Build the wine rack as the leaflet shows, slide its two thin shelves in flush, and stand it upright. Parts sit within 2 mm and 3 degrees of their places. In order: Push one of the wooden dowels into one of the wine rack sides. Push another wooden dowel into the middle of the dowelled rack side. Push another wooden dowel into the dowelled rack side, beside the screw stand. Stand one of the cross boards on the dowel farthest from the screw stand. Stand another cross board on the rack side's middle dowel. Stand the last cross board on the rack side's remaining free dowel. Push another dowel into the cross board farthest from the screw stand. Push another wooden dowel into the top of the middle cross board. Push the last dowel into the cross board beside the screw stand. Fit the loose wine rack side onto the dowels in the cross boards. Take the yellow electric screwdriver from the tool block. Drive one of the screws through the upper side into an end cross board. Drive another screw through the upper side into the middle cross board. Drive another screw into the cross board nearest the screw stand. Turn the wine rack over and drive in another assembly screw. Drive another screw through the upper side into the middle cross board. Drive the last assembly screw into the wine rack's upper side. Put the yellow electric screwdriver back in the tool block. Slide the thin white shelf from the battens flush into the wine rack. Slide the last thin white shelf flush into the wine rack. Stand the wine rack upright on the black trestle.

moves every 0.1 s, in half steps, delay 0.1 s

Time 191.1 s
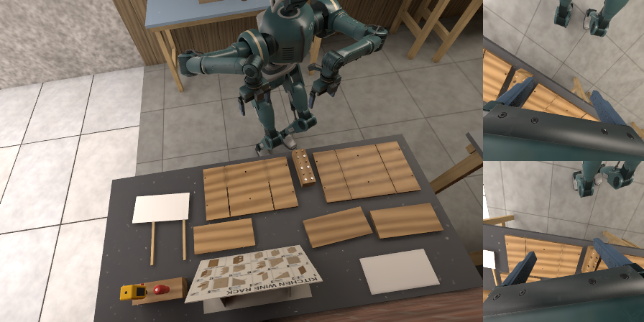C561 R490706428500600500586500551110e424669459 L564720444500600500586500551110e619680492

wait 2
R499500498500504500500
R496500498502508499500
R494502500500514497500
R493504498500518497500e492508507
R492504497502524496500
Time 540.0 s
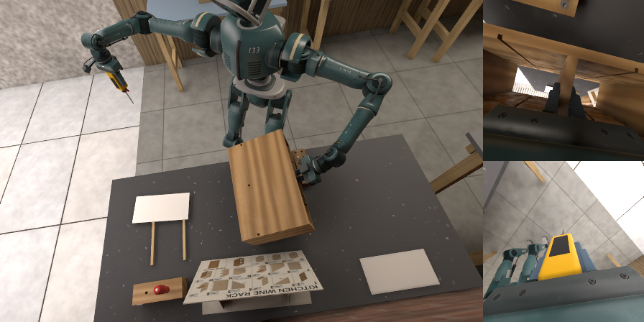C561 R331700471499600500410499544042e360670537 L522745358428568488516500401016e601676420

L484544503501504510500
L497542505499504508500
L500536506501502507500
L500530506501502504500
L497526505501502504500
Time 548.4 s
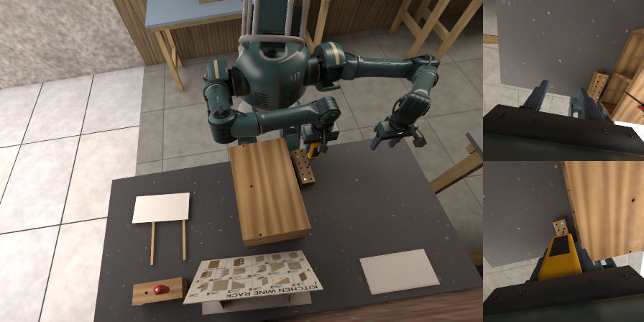C561 R543698369499600500401499486042e467646362 L603701370498600499401498485058e641668432

hold
hold
hold
hold
hold
R503530503
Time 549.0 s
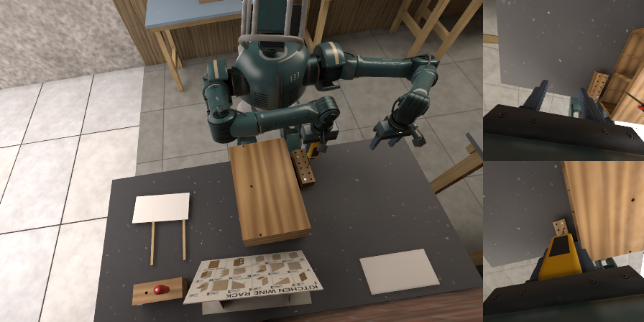C561 R542698370500600500401500487042e467646362 L602700370498600499401498485058e641668432

R504564505
R504582507
R502580506
R502578506
R502572506
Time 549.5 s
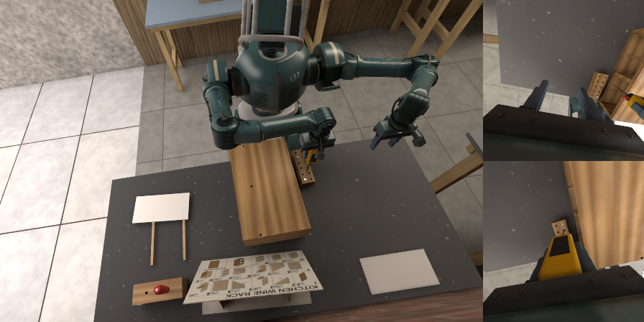C561 R543713371500600500401500487042e468653360 L602700370498600499401498485058e641668432

R501546504
hold
hold
hold
hold
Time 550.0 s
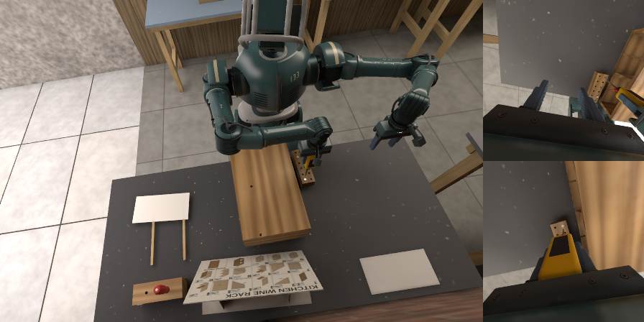C561 R543723372500600500401500487042e469658359 L602700370498600499401498485058e641668432

R502506490
R501516483
R501516486
R500510494
R500508500
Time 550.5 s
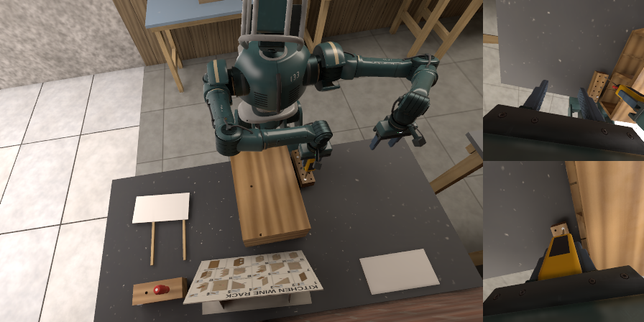C561 R543725370500600500401500487042e469660358 L602700370498600499401498485058e641668432

R500508500
R500506500
R500506500
hold
hold
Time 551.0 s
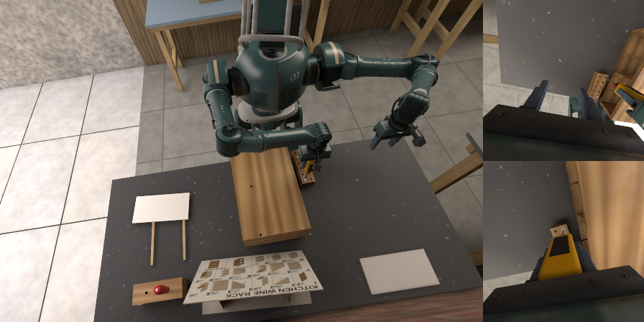C561 R544727369500600500401500487042e469661358 L602700370498600499401498485058e641668432

hold
hold
hold
R500486500
R500468500
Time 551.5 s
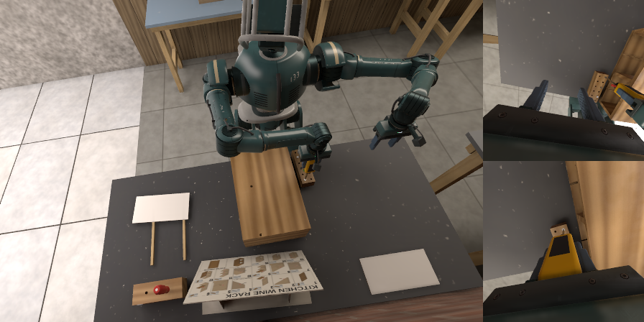C561 R543728369500600500401500487042e469661358 L602700370498600499401498485058e641668432

R501446502
R500434500
R495422494
R487418485
R478412472
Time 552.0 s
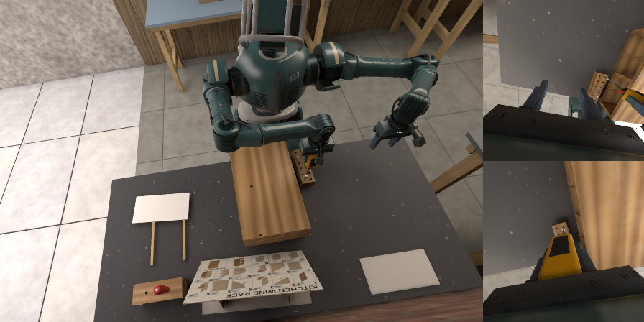C561 R543714369500600500401500486042e468654359 L603700370498600499401498485058e641668432

R470406460
R465402454
R462406454
R458414449
R451424442
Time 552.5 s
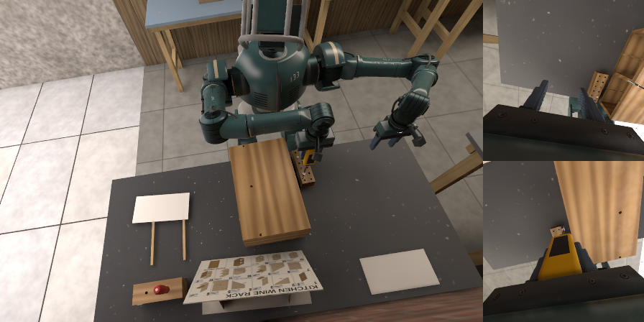C561 R535691359500600500401500487042e460645361 L602700370498600499401498485058e641668432

R442446428
R436470421
R432488413
R429496413
R431500412
